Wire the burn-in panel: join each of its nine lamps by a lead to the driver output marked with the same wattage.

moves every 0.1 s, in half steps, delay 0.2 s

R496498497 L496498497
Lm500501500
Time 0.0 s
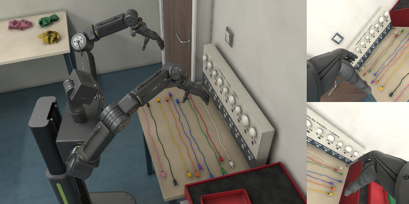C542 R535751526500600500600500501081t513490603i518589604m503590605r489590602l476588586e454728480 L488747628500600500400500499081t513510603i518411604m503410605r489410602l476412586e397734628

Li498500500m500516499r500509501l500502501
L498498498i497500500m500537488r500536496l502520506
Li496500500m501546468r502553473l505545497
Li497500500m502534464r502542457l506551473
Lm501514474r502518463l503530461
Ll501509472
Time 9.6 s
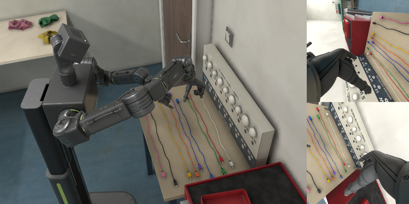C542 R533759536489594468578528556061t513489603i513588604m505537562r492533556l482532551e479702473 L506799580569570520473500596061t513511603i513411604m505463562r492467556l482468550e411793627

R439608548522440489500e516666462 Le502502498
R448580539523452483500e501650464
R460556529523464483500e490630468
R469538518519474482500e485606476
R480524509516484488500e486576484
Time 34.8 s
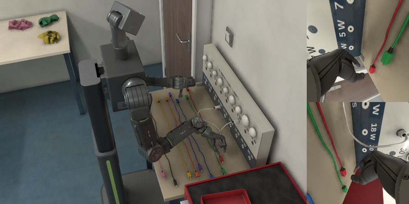C542 R571849534521570431596498528011t513523604i513556606m505536562r492534555l482533550e482811508 L538848672484569571403500478011t513478604i513444605m505464562r491466555l482467550e448807645

hold
hold
R499512492498504502500t500503499i500496499 L497512504500502500500t500499500i500499500
R500524486498506502500t501507499i501492498m500500498r500500499l500500499 L495526507498504500500t500495499i500503500m500500499
R500534486497508504500t500502500i500498500m500501500r500500501l501500500 L495536509t500499500i500500501m500500501
R499534490t500505499i500495499m500500499r500500499l500500499 L495534505t500498500i500501500m500500501
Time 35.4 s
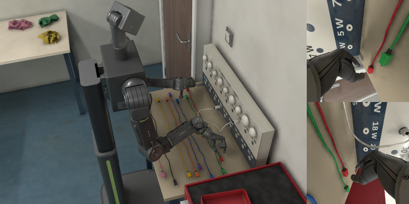C542 R571850533519570431597498525009t513524604i513554605m505536562r492534555l482533550e482811510 L538850672483569570403501476011t513477604i513444605m505464562r491466555l482467550e449807644

R501534494t499497501i499503501m500500501r500500501l500500501 L498532502500502500500t501493498i501506498m500500499r500500499l500500499
R501530496 L500528500t500501500i499501500m500499500r500500501l500500501
R500520498 L500518498r500500501l500500501
Ri500502500 Lt500503501m500500501
R498502500 L498502500i500499500
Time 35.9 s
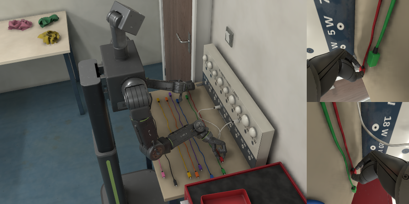C542 R572857531516569430597500523008t512525604i513553605m505536562r492534556l482533550e483811511 L538857673484569570403500478006t513474604i513447605m505463562r491466555l482467550e449807644

Rt500504500i500497500 Lt500499500i500503500
Rt501506500i500496500 Lt500495500i501505500
Rt501506500i501495500
Rt500502500i500498500 Lt500496500i501505500
Rt501506498i501494498m500500499r500500499l500500499 Lt500498499i500504499r500500499
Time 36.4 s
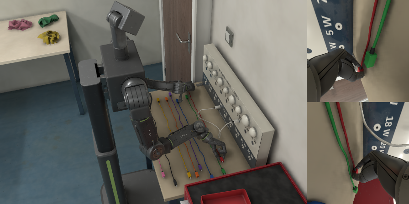C542 R572858532516569430597500523004t512527605i513552606m505536562r492534556l482533550e484811511 L538858673484569570402500478005t513473604i513449606m505464562r491466556l482467550e449807644

Rt501511496i501490496m500500497r500500497l500500498 Lt501493498i501509497m500500498r500500498l500500498
Rt502514495i502487495l501500498 Lt501488496i502513495m500500497r500500497
Rm500500497r500500497l501500498 Lt501487495l501500498
R498498500i502487496m500500497l501500498 L498496498t501485495i502512495m500500497r500500498l501499498
R497486504r500500498 L501484494r500500498
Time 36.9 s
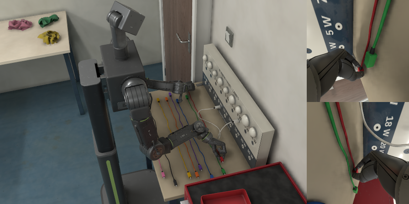C542 R572858531516569430597500523002t512529604i513551605m505537560r492534553l482533548e484811511 L538858673484569570402500478003t513473604i513451605m505463560r491466553l482467549e449807644

R497474510m500500497r500500498l500500498 L501474490500502502500t502487496i502513495m500500497r500500498l500500498
R496466514498490502500 L504466484502510502500r500500498l500500498
R498466516493480503500i502487495m500500498r500500498l500500498 L505466482503518505500
R497466518491470505500m500500498r500500498 L505466480505528507500m500500497r500500498l500500498
R497468520491468505500 L505466480505532509500
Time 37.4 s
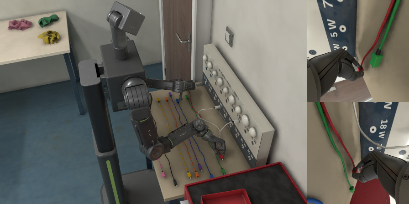C542 R571854533518569430597500525002t512529604i513551605m506537556r492534550l482533545e483811511 L538854671486569571402499481002t513472604i513451605m505463557r492466551l482466546e449807644

R498470516493472505500 L505470482505528509500
R498478512493478503500m500501498r500501499l500501499 L504476486503522507500m500499498r500499498l500499499
R499486508496486501500 L503486492
hold
L500498498500502500500
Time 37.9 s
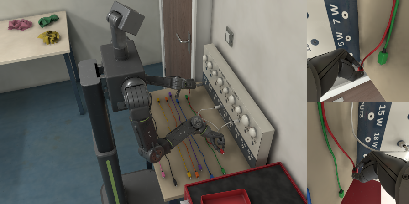C542 R572848537530566431590505544003t512529604i513550605m506538553r492534548l482534544e483811506 L540848668496566575400494500003t513472604i513451605m506463553r492466548l482466544e446805649

Rr499501499l500501499
L498498498
R498496498t502516494i503485494 L499498496500502500500t502484494i503515494r500499500
R500482498500494502500t503524489i505477489m500500501r500501500 L502492488502506500500t503476490i504523489e503496510
R500464498498488502500t503525488i505476488 L505486477502512502500t503475489i504524488e502494512
R500438498495478503500t503525489i505475488 L510476461503522505500i504525488r500499499
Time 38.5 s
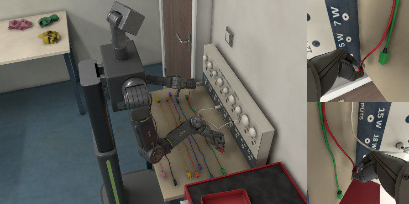C542 R572848537531565431589506546003t512529604i513550605m506538552r491535547l482535543e483811506 L540848668497566575400494502003t513472604i513451605m506462553r492465547l482465543e446805650

R500418498493472505500e500496474 L512470447505530509500t504475489l500499499
R500398500492464503500e505494466 L513462435506536511500
R501392506492458501500e514490460 L516458430506540511500
R499398522492454499500 L518456428506540511500
R496412542492452497500t504526488m500500499 L518458428506542511500
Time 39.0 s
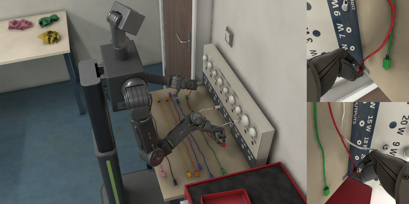C542 R572835537540564435580510559002t512529604i513550605m506538553r491536547l482535543e483810501 L543843660507564577402489518002t511471604i513451605m506462553r492464547l481465543e447804653

R492428568495452495500 L518458428506542511500
R489442587495452495500 L517458428506542511500
R489452604495454495500 L517458428506542511500
R488458611494454497500 L518458428506542511500t506475489
R490466612492452499500 L518458430506542511500
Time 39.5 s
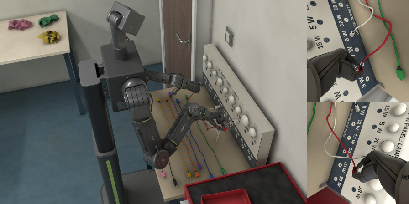C542 R572816548562560449556512582002t512530604i513550605m506538552r491536547l482535543e490807495 L548834644525561575413480546002t511471604i513451605m506462553r492464547l481464543e452802656

R493478604490454503500 L518458430506542511500
R502510583484458510500 L518456428506542511500
R509544562477466517500 L518456430506540511500
R515578537473468520500 L520458432505540511500
R517602521473468520500 L519462436505540511500
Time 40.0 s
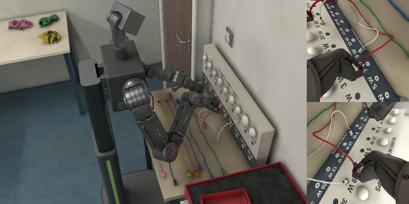C542 R571810571576557468525519595002t512530604i513550605m506538552r491536547l482535543e500806502 L553825629542560568433470568002t513472604i513451605m506462553r492464547l481464543e461800658

R515616506477462517500 L524468445506542511500
R512622500484460512500 L531476454506542511500
R512616498489460508500 L544490474506540511500
R514606498493464507500 L554502490505536509500
R522580501495472505500 L554508506503528507500
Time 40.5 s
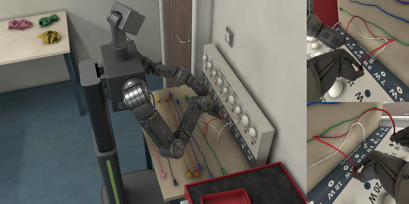C542 R575831577576561477497538592002t512530604i513550605m506538552r491536547l482535543e507803503 L559818616556561556459462583002t513472604i513451605m506462553r492464547l481464543e472796658

R528554504495482503500 L545508509501518504500
R521526505498490502500 L527504508
L512500504500504500500
hold
L498498500
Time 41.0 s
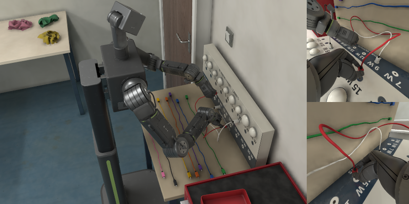C542 R579848578577563488479542588002t512530604i513550605m506538552r491536547l482535543e511800502 L570819615562563546478458588002t513472604i513451605m506462553r492464547l481464543e481791658

hold
hold
R506500501 L506500503
R512500502 L512500504
R514498502500498500500 L514498504
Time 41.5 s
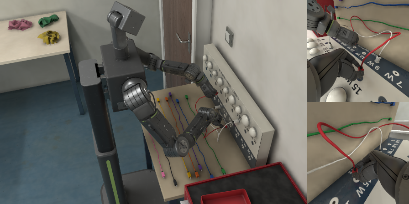C542 R580848578577563489478542588002t512530604i513550605m506538552r491536547l482535543e512800502 L570819615563563546478458588002t513472604i513451605m506462553r492464547l481464543e481791659

R512498502 L512498504
R510498501 L510498501
R508498503 L508498501
R506498503 L506498501
hold
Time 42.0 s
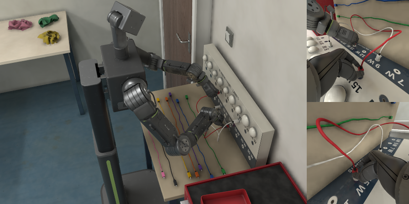C542 R583848578577563490477542588002t512530604i513550605m506538552r491536547l482535543e514799504 L573819616563563546478458588002t513472604i513451605m506462553r492464547l481464543e482791658

hold
hold
R502498498t503530485i506471484 Lt503471486i506528485
R504496499 L504498503t503470485i506528484
R508496499t503531484i506470483r500500499 L507498505i506529484
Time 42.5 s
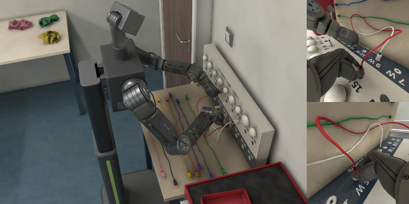C542 R583848579577563490477542588002t513530604i513550605m506538552r491536547l482535543e514799504 L573819616563563546478458588002t514472604i513451605m506462553r492464547l481464543e483790658

R512498500 L511498508
R516500500 L515498508500498498500
R520500501 L519498509
R524500501 L521500511
R524500501 L521500511
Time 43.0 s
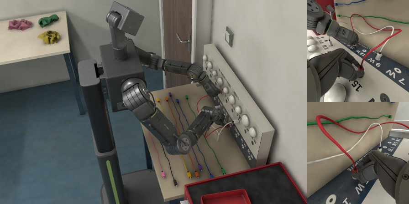C542 R584847579577563490477542588001t513530604i514550605m506538552r491536547l482535542e515798505 L574819617563563546478458588002t515471604i514451605m506462553r492464547l481464543e484790658

R526502500 L522502513
R526502500 L524504514t501471485i506530483
hold
hold
R524504501
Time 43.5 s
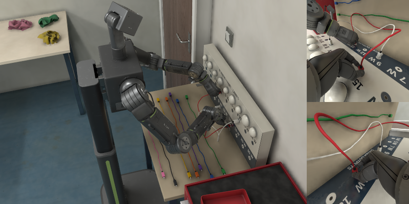C542 R585847578577563490477542588001t513530604i514550605m506538552r491536547l482535542e516798505 L575818617563563546478458588001t516471604i514451605m506462553r492464547l481464543e485789657

hold
hold
hold
hold
hold
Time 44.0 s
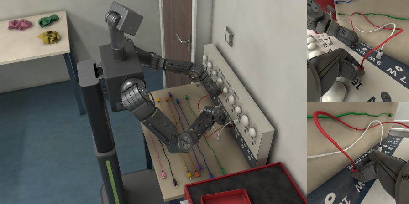C542 R586847579577563490477542588001t514531604i514550605m506538552r491536547l482535542e517797506 L576819617563563546478458588001t516470604i513450605m506462553r492464547l481464543e485789657

L515500508
L517500507
hold
hold
L517500509
hold
Rt503530484
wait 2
R504500499t501516494i502483494 L504500503t500485494i503517493
R492500499t499500500i500499500 L494498497t499500500i500501500
R490500499t500499500i500501500 L493498495t500501500i499499500
R490498499t500499500 L491498495t500501500i499499500
R484490500t501499499i500501499 L485490492t500501500i499498500
